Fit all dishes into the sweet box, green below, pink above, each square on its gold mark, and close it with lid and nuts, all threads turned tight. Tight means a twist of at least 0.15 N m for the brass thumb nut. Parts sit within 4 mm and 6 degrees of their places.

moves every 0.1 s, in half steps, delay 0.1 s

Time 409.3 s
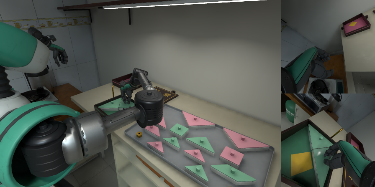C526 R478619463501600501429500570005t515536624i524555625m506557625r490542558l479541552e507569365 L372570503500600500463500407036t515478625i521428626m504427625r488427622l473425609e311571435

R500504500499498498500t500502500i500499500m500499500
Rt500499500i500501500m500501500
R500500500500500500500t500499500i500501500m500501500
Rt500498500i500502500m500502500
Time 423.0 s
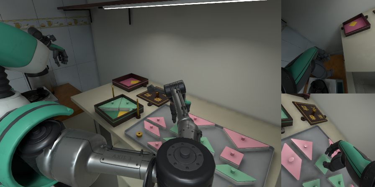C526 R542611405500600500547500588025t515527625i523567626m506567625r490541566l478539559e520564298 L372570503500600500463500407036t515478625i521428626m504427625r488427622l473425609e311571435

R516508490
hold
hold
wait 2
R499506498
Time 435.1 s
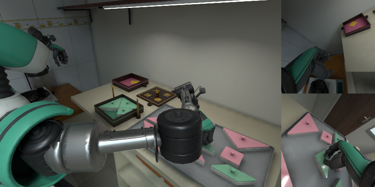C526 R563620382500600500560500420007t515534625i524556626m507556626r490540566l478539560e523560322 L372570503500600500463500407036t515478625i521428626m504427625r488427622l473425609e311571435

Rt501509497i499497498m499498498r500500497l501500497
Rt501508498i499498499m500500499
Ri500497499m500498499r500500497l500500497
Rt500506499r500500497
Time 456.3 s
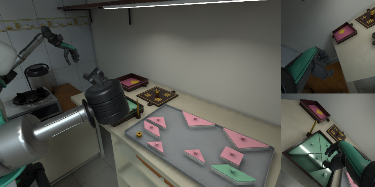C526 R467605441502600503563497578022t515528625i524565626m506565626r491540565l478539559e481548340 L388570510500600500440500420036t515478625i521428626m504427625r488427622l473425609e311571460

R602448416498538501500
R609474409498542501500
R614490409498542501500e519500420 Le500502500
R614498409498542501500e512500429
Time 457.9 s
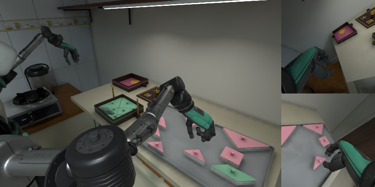C526 R555604365499600500596501472025t515527625i524566626m506567626r491540566l478539559e486553298 L388570509500600500440500420036t515478625i521428626m504427625r488427622l473425609e311571460

R599536420499538498500
R586534429499532498500
R563524450501524497500
R539514471501514497500
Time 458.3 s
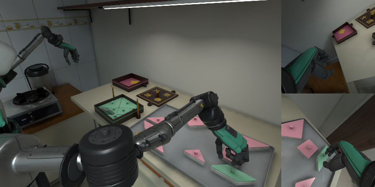C526 R574611349499600500586501449025t515527625i524566626m506567626r491540566l478539559e488557304 L388570509500600500440500420036t515478625i521428626m504427625r488427622l473425609e311571460

R516504488499506498500
hold
hold
hold
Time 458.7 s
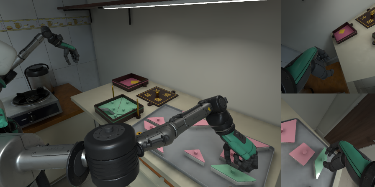C526 R578612346500600500583500445025t515527625i524566626m506567626r491540566l478539559e488559307 L388570509500600500440500420036t515478625i521428626m504427625r488427622l473425609e311571460

hold
R498506501
R498514501
R498526501
R500534500t500504500i500496500m500496500
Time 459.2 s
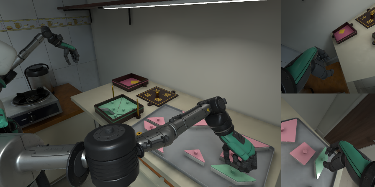C526 R577614346500600500583500445025t515527625i524566626m506567626r491540566l478539559e488559307 L388570509500600500440500420036t515478625i521428626m504427625r488427622l473425609e311571460

R500530500t500506500i500494500m500494500
R500518500t500506500i500494500m500494500
R497508499t500505500i500494500m500494500
Rt500505500i500494500m500494500
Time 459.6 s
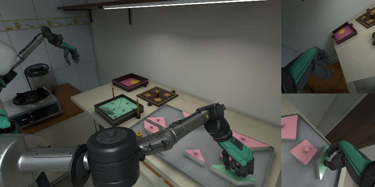C526 R577620346500600500583500445014t515532625i524561626m506561626r491540566l478539559e489561308 L388570509500600500440500420036t515478625i521428626m504427625r488427622l473425609e311571460

Rt500505500i500493500m500494500
R500500500t500501499i500496499m500498499
Rt501506498m500497498r500500499
Rt501509497i499498498m499497498r500500497l501500497
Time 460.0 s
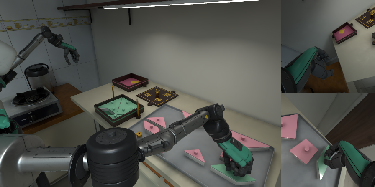C526 R577620346500600500583500445007t515534625i524555626m507557626r491540566l478539559e489562307 L388570509500600500440500420036t515478625i521428626m504427625r488427622l473425609e311571460

hold
Ri499497499m500496498r500500497
Ri499496499r500500497l500500498
hold
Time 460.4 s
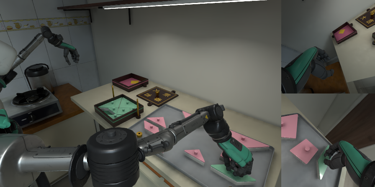C526 R577620346500600500583500445006t515536624i524556625m506557626r491540563l479539557e489562307 L388570509500600500440500420036t515478625i521428626m504427625r488427622l473425609e311571460

Rr499500497l500501498
R500492500
R500484500r500501498l500501498
R495470503501496497500e497478488
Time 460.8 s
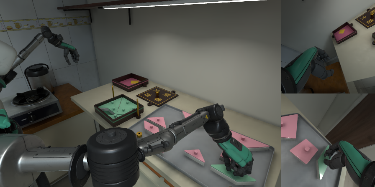C526 R577620346500600500583500445006t515536624i524556626m507557625r490540560l479540554e489562307 L388570509500600500440500420036t515478625i521428626m504427625r488427622l473425609e311571460

R485458511499490498500e495474480
R462450526500476500500r500501499l500501499
R438450545501460502500
R413452562500442500500
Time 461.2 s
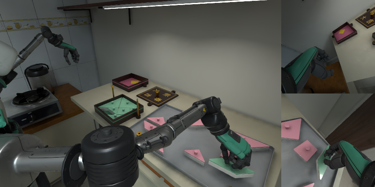C526 R574612349501600500588499452006t515536624i524556626m507557625r490541558l478541553e488557303 L388570510500600500440500420036t515478625i521428626m504427625r488427622l473425609e311571460

R393456575498430501500
R384466583499424503500e488494451
R381480587501422502500e490498462
R381492587501420502500e494500473
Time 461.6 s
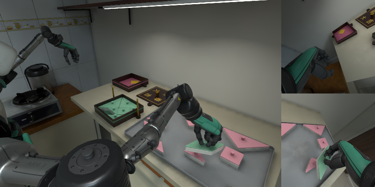C526 R554603364501600499600499497006t515536624i524556626m507557625r490542558l478542552e485555291 L388570509500600500440500420036t515478625i521428626m504427625r488427622l473425609e311571460

R381498587499420503500e496500489
R383498586499420503500e500498500
R380500585501420502500e503498510
R380502585501422502500e507496519
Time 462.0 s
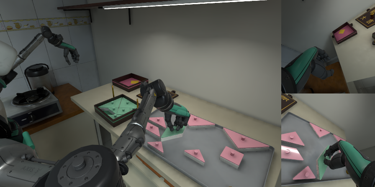C526 R530602383501600499586499551006t515536624i524556626m507557625r490542558l478542552e484555288 L388570509500600500440500420036t515478625i521428626m504427625r488427622l473425609e311571460

R381500587501422502500e508494534
R382500588501420502500e511494547
R381500587501420502500e512496560
R383500586501420502500e510496570
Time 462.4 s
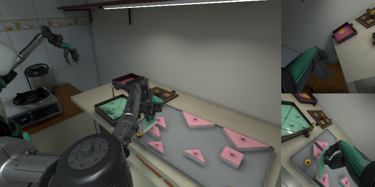C526 R506602401502600499545500589006t515536624i524556626m507557625r490542558l478542552e486554295 L388570509500600500440500420036t515478625i521428626m504427625r488427622l473425609e311571460

R383500586501422502500e508498586
R381500587501422502500e504504595
R381500587501420502500e497510608
R382500588501420502500
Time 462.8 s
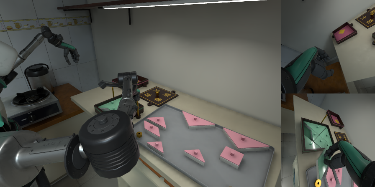C526 R482603419502600499490501599006t515536624i524556626m507557625r490542558l478542552e488553312 L388570509500600500440500420036t515478625i521428626m504427625r488427622l473425609e311571460

R384502587501422502500
R391510579499430503500
R407518567501440502500e459526609
R435522547501456502500e464520578
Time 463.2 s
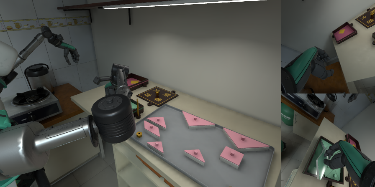C526 R459604437501600499439502579006t515536624i524556626m507557625r490542558l478542552e484558337 L388570510500600500440500420036t515478625i521428626m504427625r488427622l473425609e311571460

R460522527501474502500e475516549
R481514511501488502500
hold
R500498500502500499500
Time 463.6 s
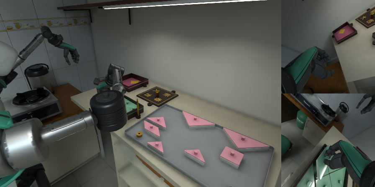C526 R449608445500600499422501563006t515536624i524556626m507557625r490542558l478542552e479562349 L388570510500600500440500420036t515478625i521428626m504427625r488427622l473425609e311571460

hold
hold
hold
hold
R502500499
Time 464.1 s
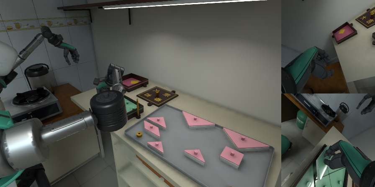C526 R449608445501600500422501563006t515536624i524556626m507557625r490542558l478542552e479562349 L388570510500600500440500420036t515478625i521428626m504427625r488427622l473425609e311571460

R504504502499498503500
R505508504498496504500
R504510502498496504500
R501510502
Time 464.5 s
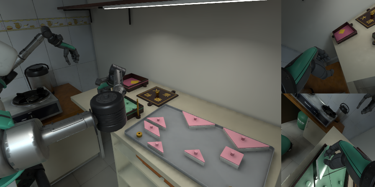C526 R450609446499600499421500562006t515536624i524556626m507557625r490542558l478542552e478563350 L388570510500600500440500420036t515478625i521428626m504427625r488427622l473425609e311571460

R499510498
R498508497
R498508497
R496510498t499508498m499497499r499501499
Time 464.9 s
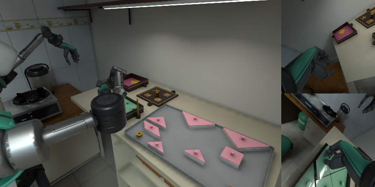C526 R450611445498600499421499561006t515536624i524556626m507557625r490542558l478542552e478564351 L388570509500600500440500420036t515478625i521428626m504427625r488427622l473425609e311571460

R495510496
R496510498
R499508498
R499510498
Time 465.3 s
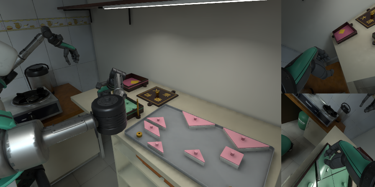C526 R449614445499600499421500561005t514536624i524556626m506557626r490542557l478542552e478565350 L388570510500600500440500420036t515478625i521428626m504427625r488427622l473425609e311571460

R499510498
R500512500
R502498499
hold
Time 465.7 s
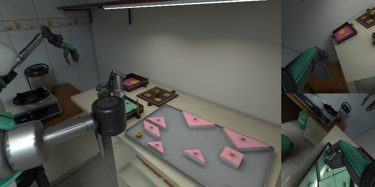C526 R449616445499600499421500561005t514536624i524556626m506557626r490542557l478542552e478566350 L388570509500600500440500420036t515478625i521428626m504427625r488427622l473425609e311571460

hold
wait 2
R500498500
R500496500
R500490500
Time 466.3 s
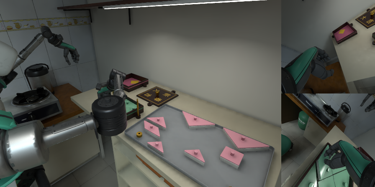C526 R449615445498600499421500561005t514536624i524556626m506557626r490542557l478542552e478566350 L388570510500600500440500420036t515478625i521428626m504427625r488427622l473425609e311571460

R500486500
R501482502
R501480502t501507498
R502478503
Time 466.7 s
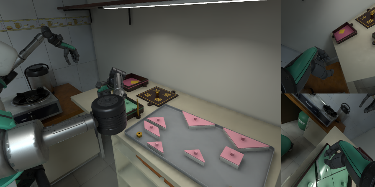C526 R449612445499600499421499561005t514536624i524556626m506557626r490542557l478542552e478565350 L388570510500600500440500420036t515478625i521428626m504427625r488427622l473425609e311571460

R502480503
R504484502
R503490501
hold
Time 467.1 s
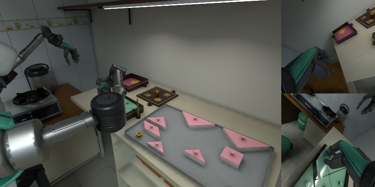C526 R450608446498600499421499561005t514536624i524556626m506557626r490542557l478542552e478564351 L388570510500600500440500420036t515478625i521428626m504427625r488427622l473425609e311571460

hold
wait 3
R499500498500502500500
R498504497500504500500
R497508495502504499500
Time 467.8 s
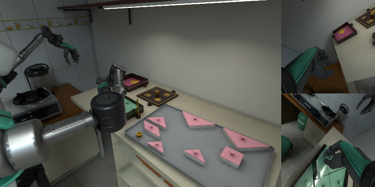C526 R450608446498600499422500562005t514536624i524556626m506557626r490542557l478542552e478564350 L388570510500600500440500420036t515478625i521428626m504427625r488427622l473425609e311571460

R498510497
R499510498
R499510498
R497510495
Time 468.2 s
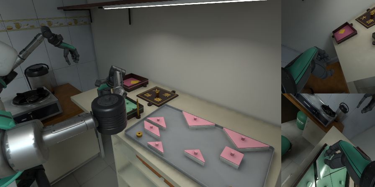C526 R449611445499600500422499563005t514536624i524556626m506557626r490542557l478542552e479564350 L388570509500600500440500420036t515478625i521428626m504427625r488427622l473425609e311571460

R497510495
R497510495
R496510498
R497510499
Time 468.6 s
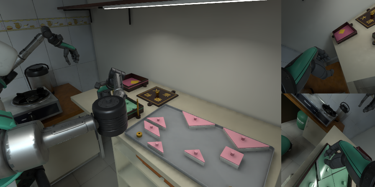C526 R449613444499600500422499563005t514536624i524556626m506557626r490542557l478542552e479566349 L388570509500600500440500420036t515478625i521428626m504427625r488427622l473425609e311571460

R498510501e500498500
R500510500
R499510498
R499510498
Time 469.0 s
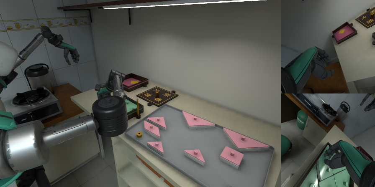C526 R449615444499600500422499563005t514536624i524556626m506557626r490542557l478542552e479566349 L388570510500600500440500420036t515478625i521428626m504427625r488427622l473425609e312572460

R500510500
R500510500t502507497i499495498
R498510501
R498508501
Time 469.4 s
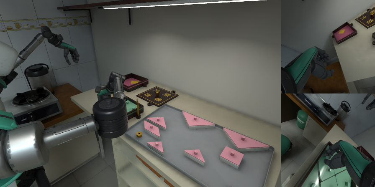C526 R448618444499600500422499563005t515536624i524556625m506557626r490542557l478542552e479567349 L388570510500600500440500420036t515478625i521428626m504427625r488427622l473425609e312572460

R499504498
hold
hold
hold
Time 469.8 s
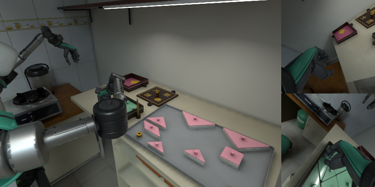C526 R448619444499600500422499563005t515536624i524555625m506556625r490542557l478542552e479568349 L388570510500600500440500420036t515478625i521428626m504427625r488427622l473425609e312572460

hold
R500502500499500503500
R500506500t501506499i499497499
R499506498t500502500i500499500m500499500
Rt500499500i500501500m500501500
Ri500501500m500502500
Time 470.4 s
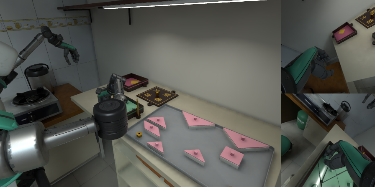C526 R448620444498600499422499563005t515536624i524556625m506556625r490542557l478542552e479569349 L388570509500600500440500420036t515478625i521428626m504427625r488427622l473425609e312572460

Rt500498500i500502500m500503500
Rt500497500i500503500m500503500
Rt500495500i500505500m500505500
Rt500494500m500505500
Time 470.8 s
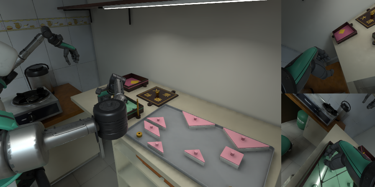C526 R448620444498600499422499563010t515534624i524558625m506559625r490542557l478542552e479569349 L388570509500600500440500420036t515478625i521428626m504427625r488427622l473425609e312572460

Rt501495500i500502500
Rt501496500
R500498500m500501501
R500486500
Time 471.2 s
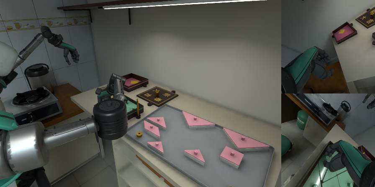C526 R448620444498600499422499563018t515529624i524561625m506563625r490542557l478542552e479569349 L388570509500600500440500420036t515478625i521428626m504427625r488427622l473425609e312572460

R500468500t500500501i500502500r500498509l501497507
R501436502t500502500i499501500m500498499
R500412500t500507499i499498499m500496498r500499504l501499503e497456502
R500400500t500502500i500501500m501500499r500500502l500500502e495448503
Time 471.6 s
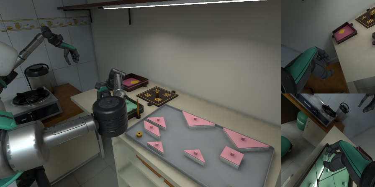C526 R448611445498600499422498563018t516529624i523562625m506563625r490540565l479539559e479566349 L388570510500600500440500420036t515478625i521428626m504427625r488427622l473425609e312572460

R500402500e493452504
R500426500m500502501
R503450501
R500476500
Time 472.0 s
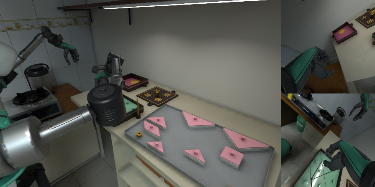C526 R448593444498600499422499563018t515531624i524563625m506563625r490540566l479539560e478557350 L388570510500600500440500420036t515478625i521428626m504427625r488427622l473425609e312572460

hold
hold
hold
R508494491500506500500 L511488503502502499500t500496500i500504500m500502500r500503500l500503500
R522486478500512500500 L527478510505504497500m500504500r500504500l500505500
